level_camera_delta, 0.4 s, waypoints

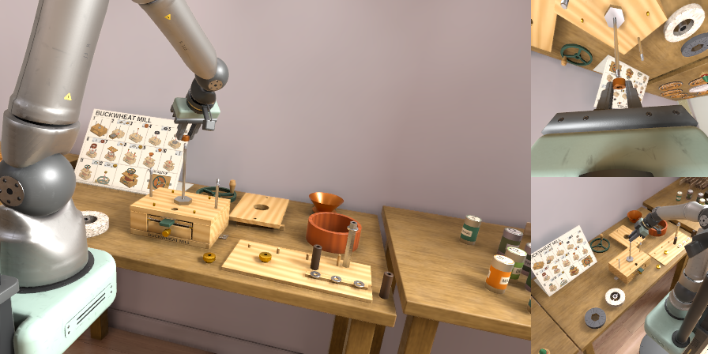R -196 216 1011, -35 77 53, -84 0 -55, 22. Base. Camera 499, 3 30 95, 99 -10 0

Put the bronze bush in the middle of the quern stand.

R502609501499501500478
